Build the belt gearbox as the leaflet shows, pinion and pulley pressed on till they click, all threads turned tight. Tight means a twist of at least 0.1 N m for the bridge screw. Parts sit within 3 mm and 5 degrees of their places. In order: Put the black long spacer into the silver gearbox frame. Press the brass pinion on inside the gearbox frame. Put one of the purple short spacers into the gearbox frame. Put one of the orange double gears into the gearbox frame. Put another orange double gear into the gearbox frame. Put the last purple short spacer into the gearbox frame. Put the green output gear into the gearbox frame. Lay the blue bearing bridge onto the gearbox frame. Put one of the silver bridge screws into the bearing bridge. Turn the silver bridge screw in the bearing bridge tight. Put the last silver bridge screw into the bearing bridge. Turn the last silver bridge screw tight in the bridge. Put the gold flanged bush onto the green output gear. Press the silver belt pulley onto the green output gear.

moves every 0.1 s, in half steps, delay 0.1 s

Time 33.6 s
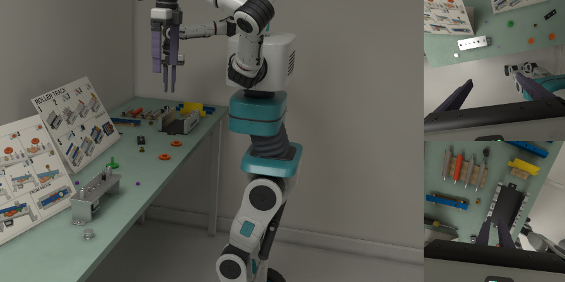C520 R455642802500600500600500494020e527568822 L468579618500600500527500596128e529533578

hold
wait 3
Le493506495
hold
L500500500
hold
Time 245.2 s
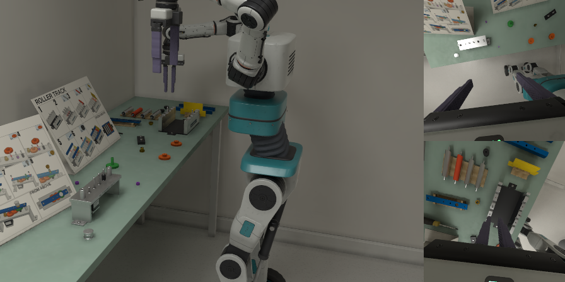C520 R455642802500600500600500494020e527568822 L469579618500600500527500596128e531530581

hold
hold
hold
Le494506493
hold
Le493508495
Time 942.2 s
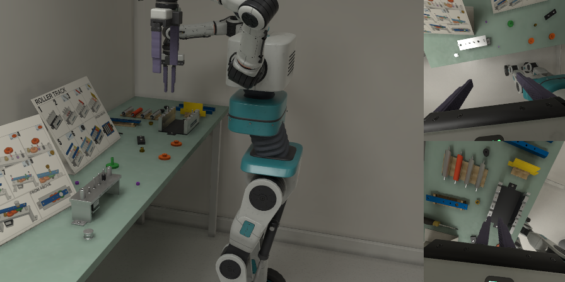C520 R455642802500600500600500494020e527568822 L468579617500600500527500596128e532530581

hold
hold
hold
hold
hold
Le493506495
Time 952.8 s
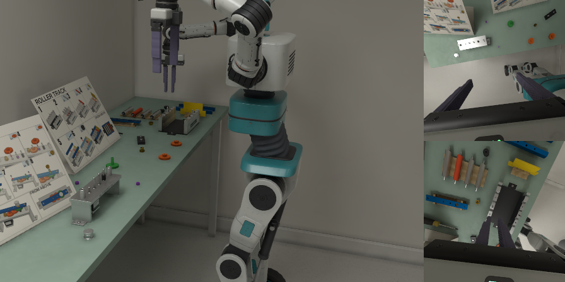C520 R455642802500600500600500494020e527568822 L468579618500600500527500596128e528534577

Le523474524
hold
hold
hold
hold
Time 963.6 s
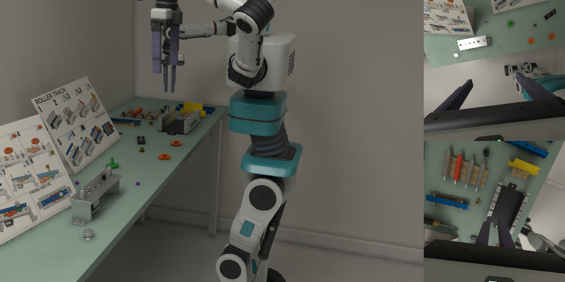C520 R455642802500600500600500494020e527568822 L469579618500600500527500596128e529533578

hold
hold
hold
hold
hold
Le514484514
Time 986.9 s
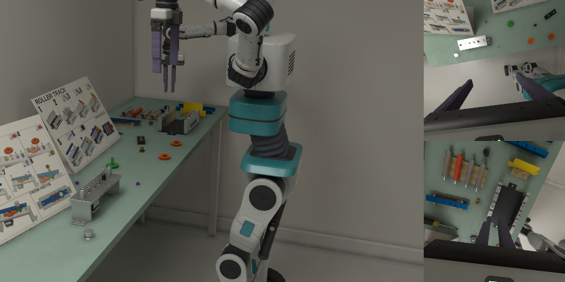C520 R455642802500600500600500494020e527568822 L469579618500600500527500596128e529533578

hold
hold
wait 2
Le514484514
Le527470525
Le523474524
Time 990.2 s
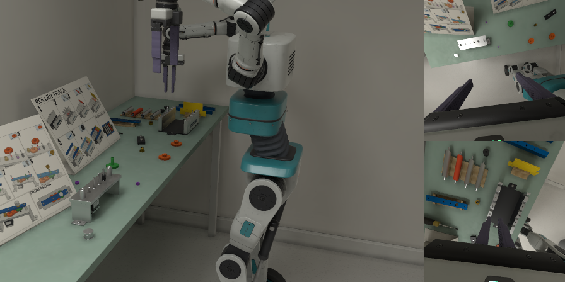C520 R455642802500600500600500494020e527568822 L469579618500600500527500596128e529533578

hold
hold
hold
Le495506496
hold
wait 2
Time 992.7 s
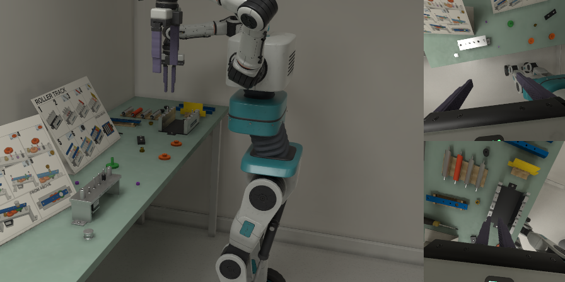C520 R455642802500600500600500494020e528568822 L469578618500600500527500596128e531531580

hold
hold
hold
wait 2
Le494508493
hold
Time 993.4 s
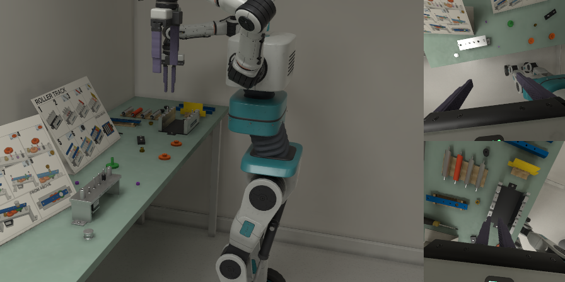C520 R455642802500600500600500494020e527568822 L469579618500600500527500596128e530532579

hold
hold
hold
Le493506495
hold
hold
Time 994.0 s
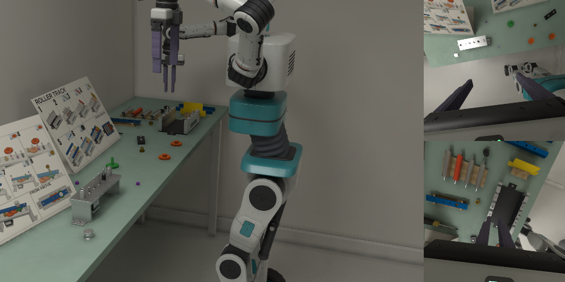C520 R455642802500600500600500494020e527568822 L469579618500600500527500596128e529533578

hold
hold
hold
Le493506495
hold
hold
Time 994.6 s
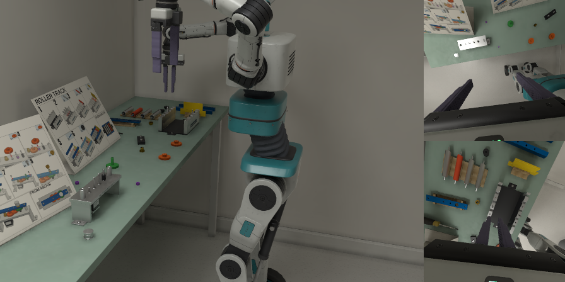C520 R455642802500600500600500494020e527568822 L468578618500600500527500596128e528534577

hold
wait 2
Le513486511
Le525470525
Le525472525
hold
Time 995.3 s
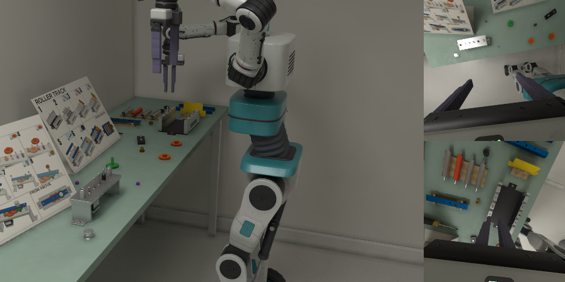C520 R455642802500600500600500494020e527568822 L468579618500600500527500596128e530531580

hold
hold
hold
hold
Le494508493
hold
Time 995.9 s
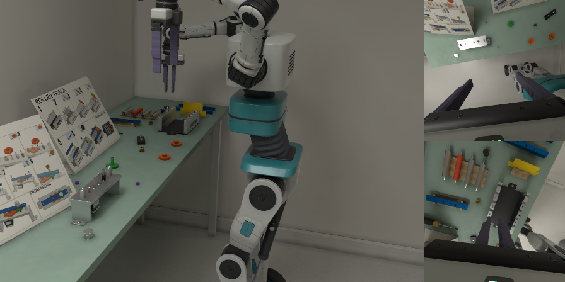C520 R455642802500600500600500494020e527568822 L469579618500600500527500596128e532529581

hold
hold
hold
hold
Le494506493
hold
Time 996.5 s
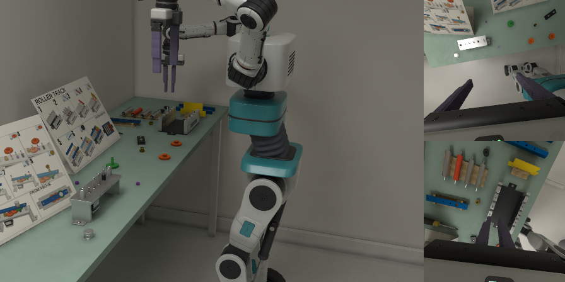C520 R455642802500600500600500494020e528568822 L468579618500600500527500596128e531530580

hold
hold
hold
Le495506496
hold
Le493506495
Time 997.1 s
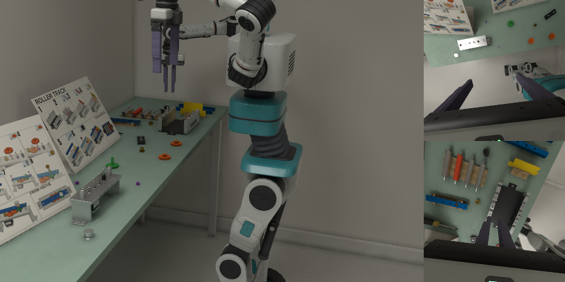C520 R455643802500600500600500494020e527568822 L468579618500600500527500596128e530532579

hold
hold
hold
hold
Le495506496
hold
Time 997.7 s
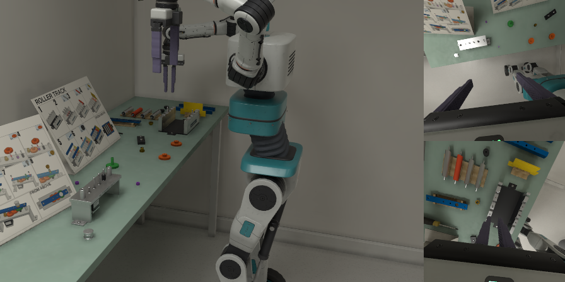C520 R455642802500600500600500494020e528568822 L469579618500600500527500596128e529533579

hold
hold
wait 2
Le494508493
hold
hold
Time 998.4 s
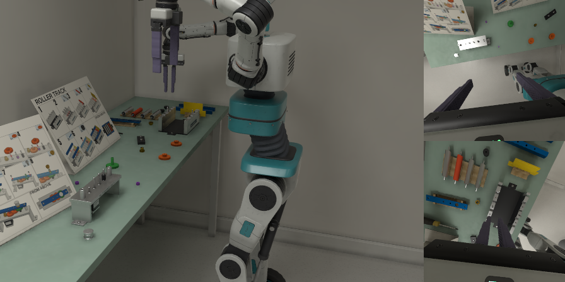C520 R455642802500600500600500494020e528568822 L469578618500600500527500596128e528534578

hold
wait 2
Le511486511
Le524472522
Le525472525
hold
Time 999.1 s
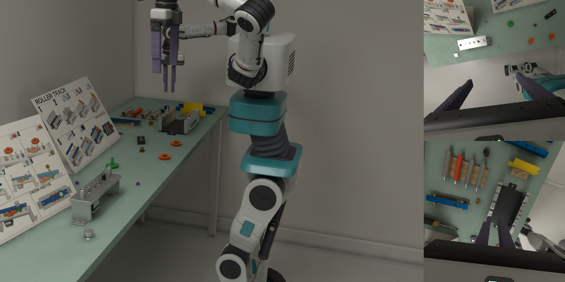C520 R455642802500600500600500494020e527568822 L468579617500600500527500596128e530531580

hold
hold
hold
hold
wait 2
Le494506493
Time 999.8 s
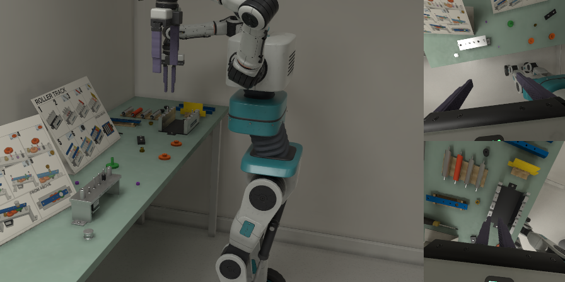C520 R455642802500600500600500494020e528568822 L468579618500600500527500596128e532530581

hold
hold
hold
hold
hold
Le493506495
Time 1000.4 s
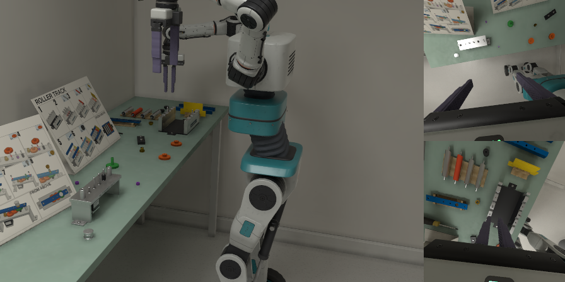C520 R455642802500600500600500494020e527568822 L468579618500600500527500596128e531530580

hold
hold
hold
Le494508493
hold
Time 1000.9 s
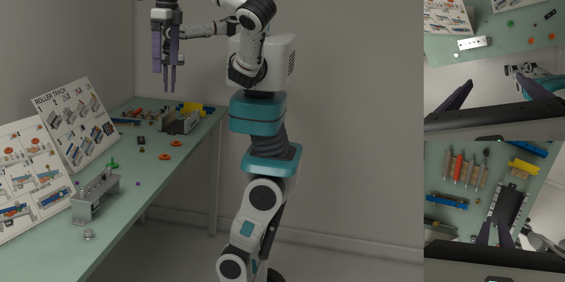C520 R455642802500600500600500494020e527568822 L469579618500600500527500596128e530531580

hold
hold
hold
Le493506495
hold
hold
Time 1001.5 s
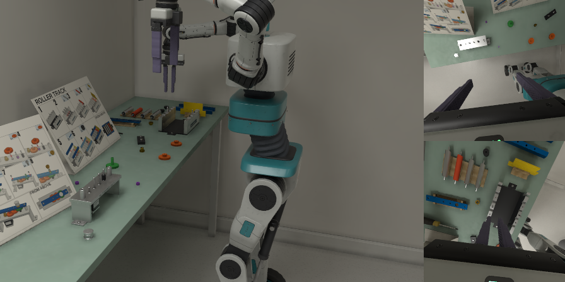C520 R455642802500600500600500494020e528568822 L468579618500600500527500596128e529533578

hold
hold
Le493508495
hold
hold
hold
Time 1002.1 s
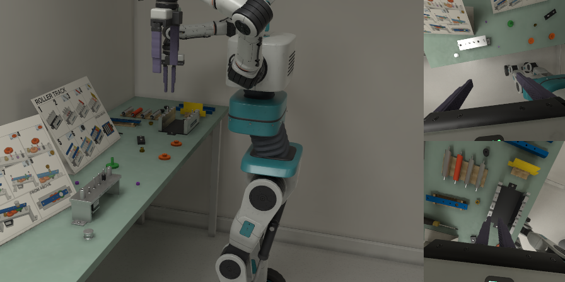C520 R455642802500600500600500494020e528568822 L468579618500600500527500596128e528534578

hold
hold
Le508490507
Le521476519
Le523472524
hold
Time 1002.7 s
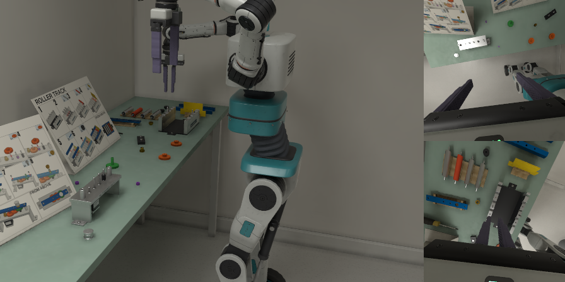C520 R455642802500600500600500494020e527568822 L468579617500600500527500596128e530531580

hold
hold
hold
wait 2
Le496506494
hold
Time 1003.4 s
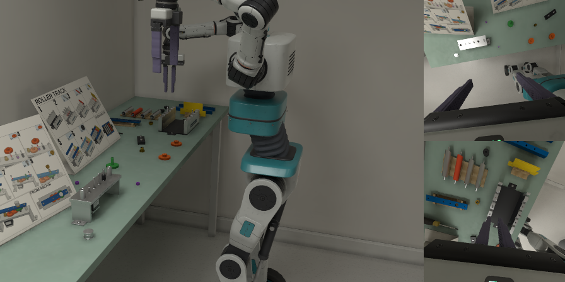C520 R455642802500600500600500494020e527568822 L468579618500600500527500596128e532530581

hold
hold
hold
Le492508493
hold
hold
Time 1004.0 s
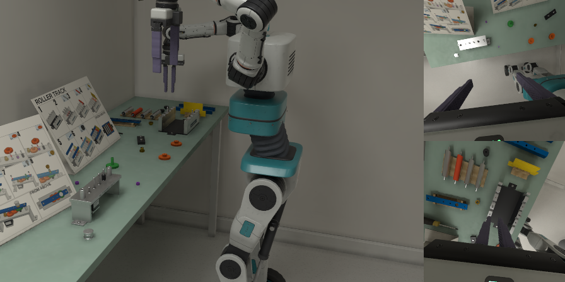C520 R455642802500600500600500494020e527568822 L469578618500600500527500596128e530531580

hold
hold
hold
Le495506496
hold
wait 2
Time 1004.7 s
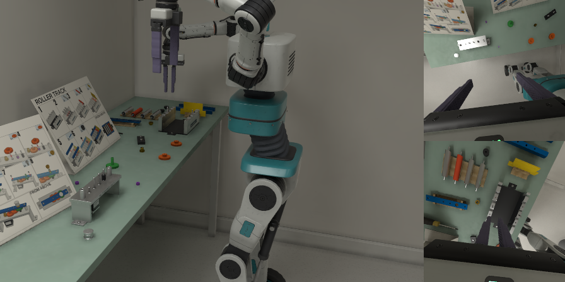C520 R455643802500600500600500494020e528568822 L468579618500600500527500596128e530532579

hold
Le494506493
hold
hold
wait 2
Le495506496
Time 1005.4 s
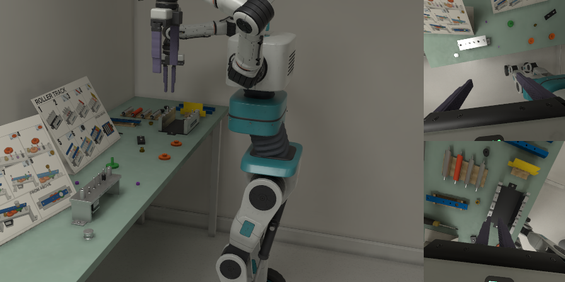C520 R455642802500600500600500494020e527568822 L469579618500600500527500596128e529533578

hold
hold
Le495506496
hold
hold
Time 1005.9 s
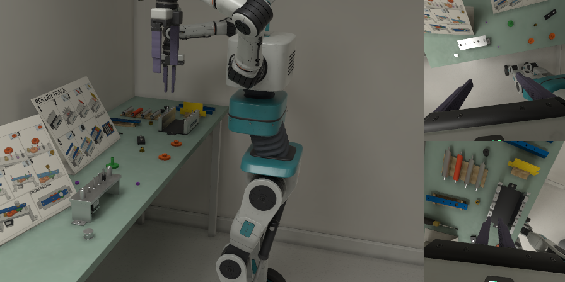C520 R455642802500600500600500494020e527568822 L469578618500600500527500596128e528534577

hold
hold
Le511486511
Le524472522
Le525472525
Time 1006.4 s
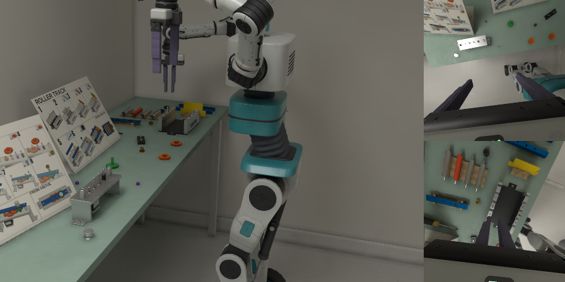C520 R455642802500600500600500494020e528568822 L468579617500600500527500596128e529533578

hold
hold
hold
hold
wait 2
Le496506494
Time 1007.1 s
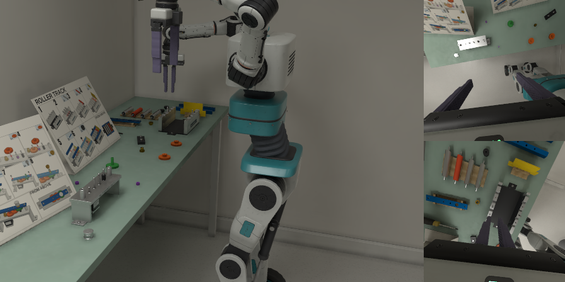C520 R455642802500600500600500494020e528568822 L469579618500600500527500596128e532530581

hold
hold
hold
hold
Le494506493
hold
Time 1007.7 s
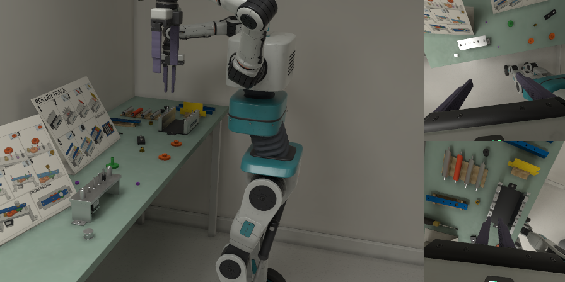C520 R455642802500600500600500494020e528568822 L469579618500600500527500596128e531530580

hold
hold
hold
Le495506496
hold
hold
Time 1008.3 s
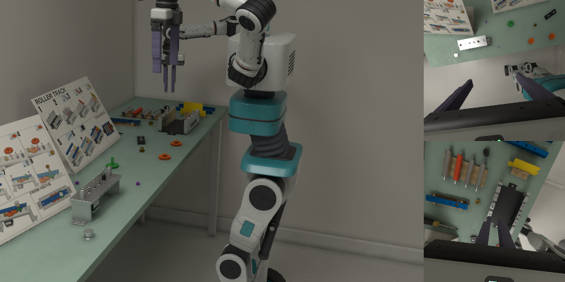C520 R455643802500600500600500494020e527568822 L469579618500600500527500596128e530532579

Le495504496
hold
hold
hold
hold
Le495506496
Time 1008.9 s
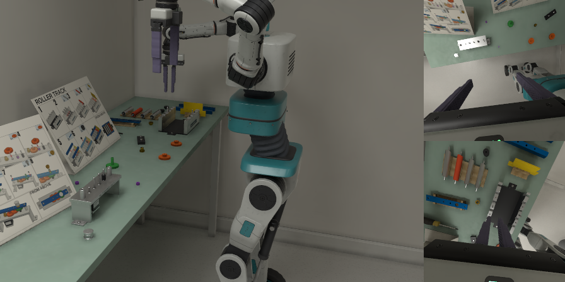C520 R455642802500600500600500494020e527568822 L468579618500600500527500596128e529533578

hold
hold
hold
hold
hold
Le493508495
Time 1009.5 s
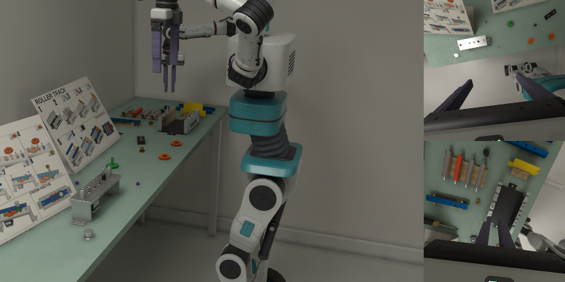C520 R455642802500600500600500494020e528568822 L469579618500600500527500596128e529533578

hold
hold
hold
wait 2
Le515482512
Le527468525
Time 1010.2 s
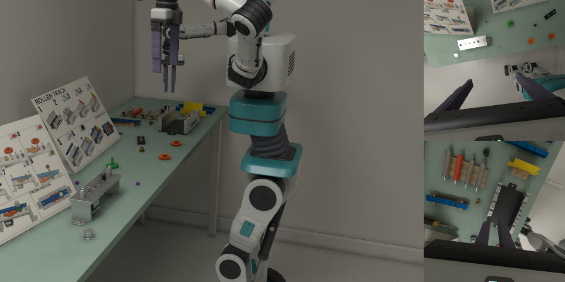C520 R455642802500600500600500494020e528568822 L468579618500600500527500596128e528534577

Le523474524
hold
hold
hold
hold
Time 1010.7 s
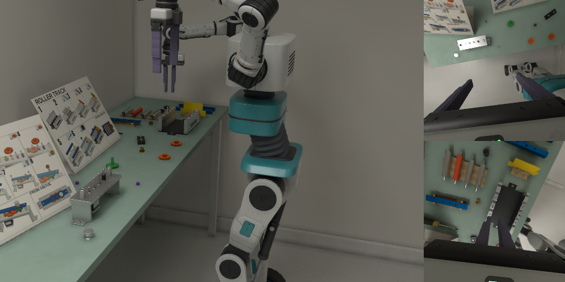C520 R455642802500600500600500494020e528568822 L468579618500600500527500596128e532529581

hold
hold
hold
Le494506493
hold
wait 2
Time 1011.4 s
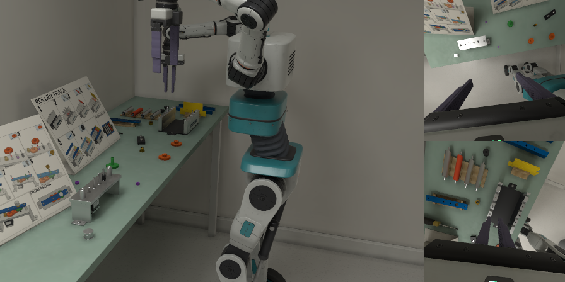C520 R455642802500600500600500494020e528568822 L468579618500600500527500596128e531530581

hold
hold
Le494508493
hold
hold
hold
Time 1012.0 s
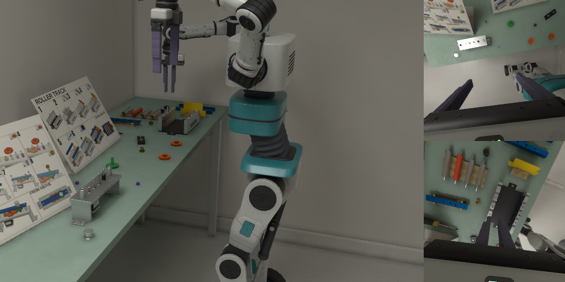C520 R455642802500600500600500494020e528568822 L469579618500600500527500596128e530531580

hold
Le495504496
hold
Le494508493
hold
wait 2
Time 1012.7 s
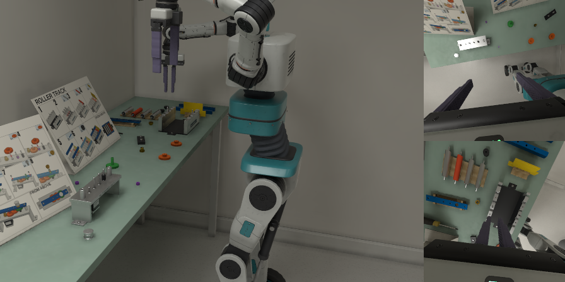C520 R455642802500600500600500494020e528568822 L468579618500600500527500596128e529533579

hold
Le495506496
hold
hold
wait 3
Le494506493
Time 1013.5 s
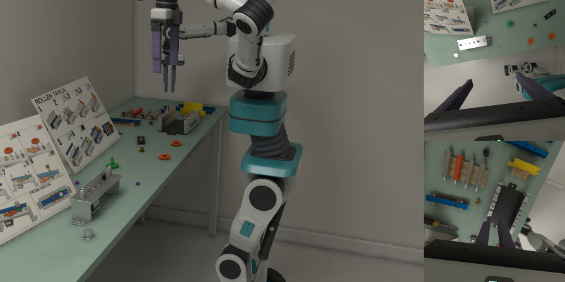C520 R455642802500600500600500494020e528568822 L469579618500600500527500596128e529533578

hold
hold
hold
hold
hold
Le512484513
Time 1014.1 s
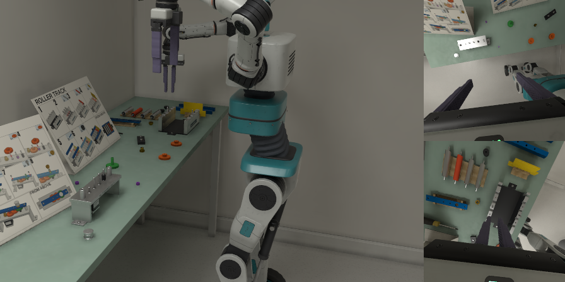C520 R455642802500600500600500494020e527568822 L469579618500600500527500596128e528534577

Le525470525
Le523474524
hold
hold
hold
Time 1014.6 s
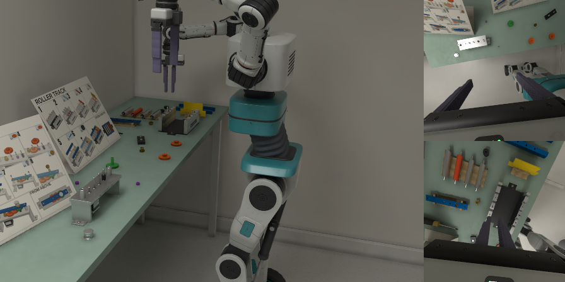C520 R455642802500600500600500494020e528568822 L469579618500600500527500596128e532529581

hold
hold
Le494506493
hold
hold
hold
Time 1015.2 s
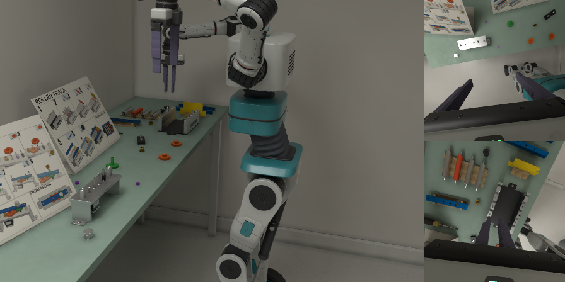C520 R455642802500600500600500494020e527568822 L468579618500600500527500596128e531530580

hold
hold
Le494508493
hold
hold
hold
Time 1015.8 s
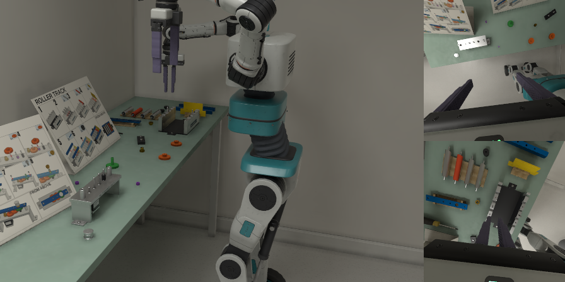C520 R455642802500600500600500494020e527568822 L469579618500600500527500596128e530531580

hold
hold
Le492508493
hold
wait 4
Le493508495
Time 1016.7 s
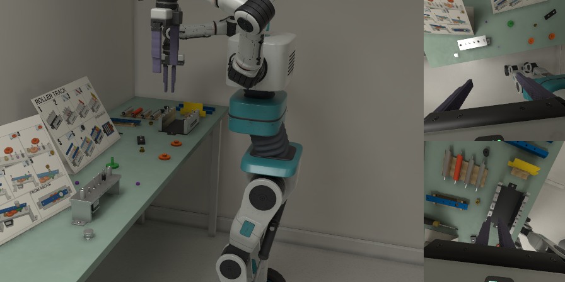C520 R455642802500600500600500494020e527568822 L468579618500600500527500596128e529532579

hold
hold
hold
hold
hold
Le495506496
